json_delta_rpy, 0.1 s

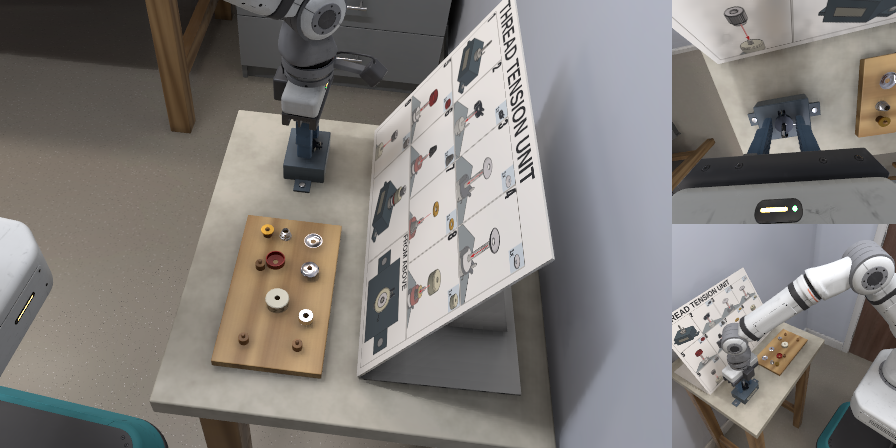R 474 424 47, 1 1 -100, 1 -100 -1, 33. Camera 630 -259 718, -10 62 -78, 98 21 5

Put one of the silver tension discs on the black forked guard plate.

{"arm": {"position": {"x": 0.0, "y": 0.0, "z": 1.9}}}
